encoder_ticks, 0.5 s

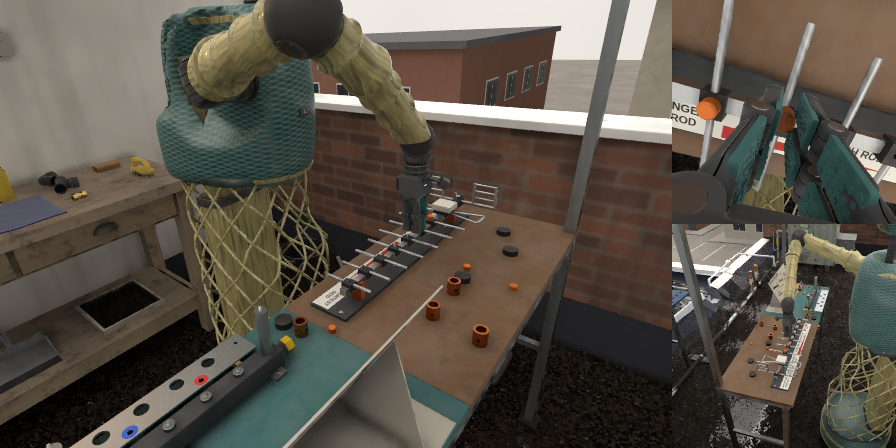R joints 108 30 49 123 -94 -55 99, 564 -65 122, 0 0 -100, -17 -98 0, 13. Torso joints 810. Base. Camera 888 -1019 616, -46 77 -44, 87 49 -5
3278,2388,2606,3451,979,1420,3175,13,810,0,0,2048

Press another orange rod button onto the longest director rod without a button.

3270,2379,2595,3470,950,1430,3214,8,810,0,0,2048
